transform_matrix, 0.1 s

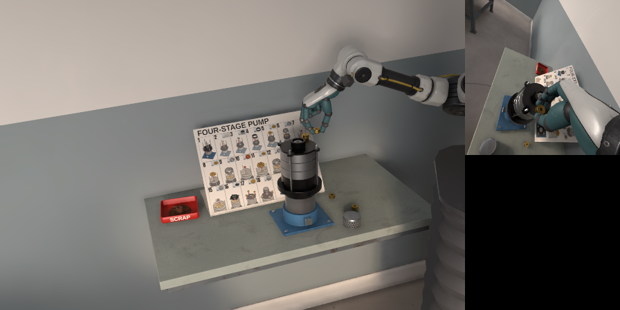R 451 -376 322, -1 0 -100, 99 13 -1, 13, tips 16 32 124, 24 60 125, 6 61 125, -10 43 55, -22 42 51. Base. Camera 247 947 880, 31 -85 -43, -95 -30 -9
matrix: -0.135 0.991 -0.011 0.451 0.991 0.135 0.003 -0.376 0.004 -0.011 -1.000 0.322; gripper: 0.013; thumb: 0.016 0.032 0.124; index: 0.024 0.060 0.125; middle: 0.006 0.061 0.125; ring: -0.010 0.043 0.055; little: -0.022 0.042 0.051
base: 0.000 0.000 0.000

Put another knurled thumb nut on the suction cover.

matrix: -0.511 0.859 0.001 0.480 0.859 0.511 -0.002 -0.353 -0.002 0.000 -1.000 0.324; gripper: 0.000; thumb: 0.017 0.045 0.120; index: 0.023 0.053 0.123; middle: 0.006 0.054 0.122; ring: -0.010 0.044 0.055; little: -0.021 0.042 0.051
